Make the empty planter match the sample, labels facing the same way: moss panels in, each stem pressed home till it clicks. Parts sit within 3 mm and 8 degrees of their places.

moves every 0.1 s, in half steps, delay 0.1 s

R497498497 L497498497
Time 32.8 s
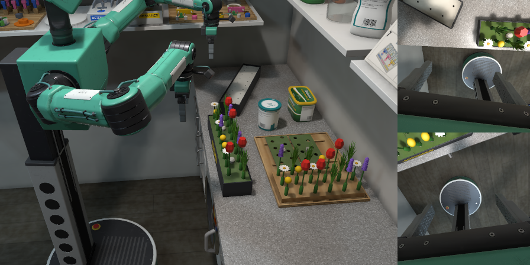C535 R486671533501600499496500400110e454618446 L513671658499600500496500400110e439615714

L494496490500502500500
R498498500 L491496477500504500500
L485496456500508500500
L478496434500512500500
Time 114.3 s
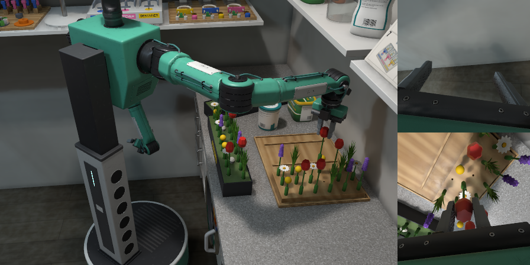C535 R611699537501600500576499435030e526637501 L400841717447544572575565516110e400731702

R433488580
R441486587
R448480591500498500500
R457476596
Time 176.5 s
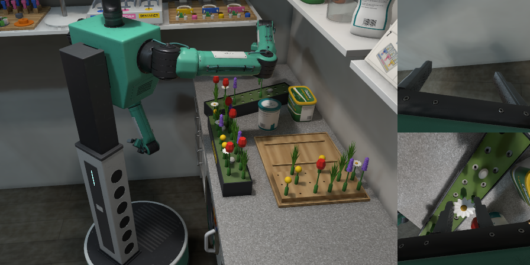C535 R579708699499600500594501465036e563661607 L400841717447544572575565515110e400731702

R499512498
hold
hold
R496498499
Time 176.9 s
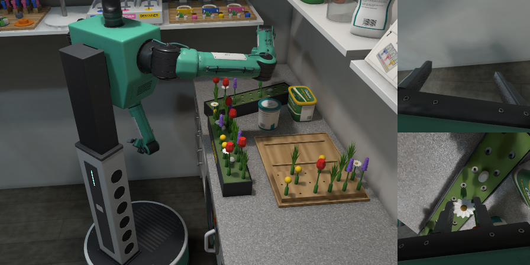C535 R580714699500600500594500465036e563663607 L400841717447544572575565516110e400731702

hold
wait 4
R499510498
R501522498
R500522500
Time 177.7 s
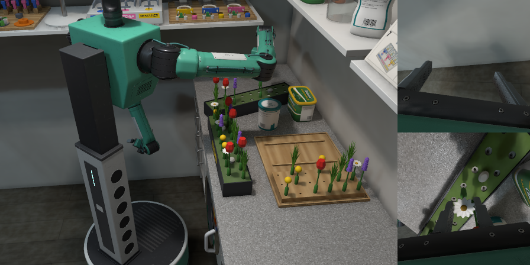C535 R580715699500600500594500465036e563664607 L400841717447544572575565516110e400731702

R498518499e498502508
R496516499
R496516499
R496522499
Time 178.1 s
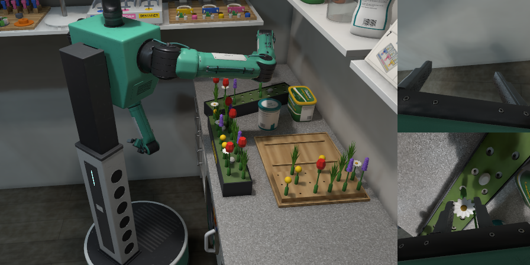C535 R581719699500600500594500465036e563665607 L400841717447544572575565516110e400731702

R498526499
R498526499
R499524498
R499524498
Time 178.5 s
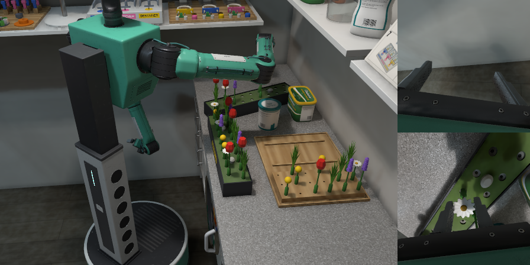C535 R581724699500600500594501465036e562667607 L400841717447544572575565516110e400731702

hold
hold
R501516498
R501506498
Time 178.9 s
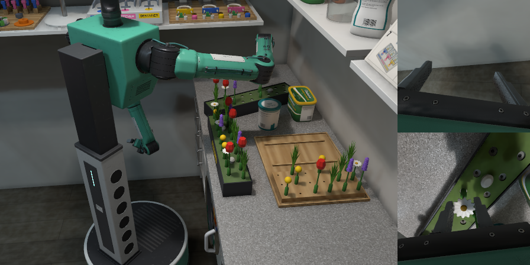C535 R580724699500600501594500465036e562667607 L400841717447544572575564516110e400731702

R501498498
R501492498
hold
hold
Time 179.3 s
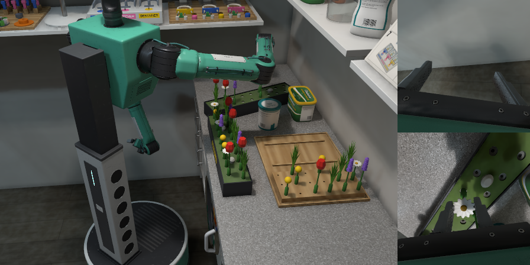C535 R580724699500600500594500465036e562667607 L400841717447545572575565515110e400731702

R501492498500500500510
hold
hold
hold
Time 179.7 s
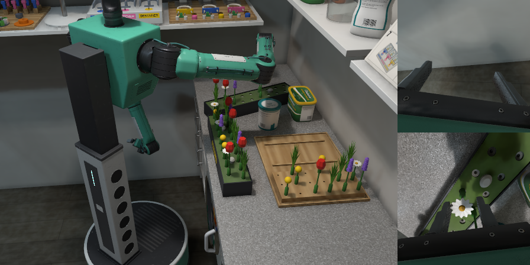C535 R581724699500600500594500465046e562667607 L400841717447544572575565516110e400731702

R496490499
R496476499
R496454499
R497430495
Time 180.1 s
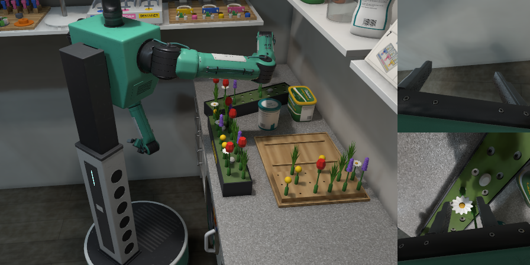C535 R581721699500600500594500465046e563666607 L400841717447544572575565516110e400731702

R501412482e510462488
R506408464e513458477
R513422439500496500500e515466450
R518446416500492500500
